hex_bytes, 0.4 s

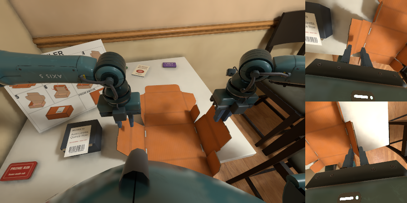R 239 375 272, 0 100 0, 100 0 9, 18. L -90 369 244, 0 100 1, 100 0 10, 28. Base. Head -6 47. Camera 525, 0 73 68, 100 0 0

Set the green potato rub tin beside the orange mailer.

7FB80E789800800800BE28047EC7B07F8801800BEF800800800800800
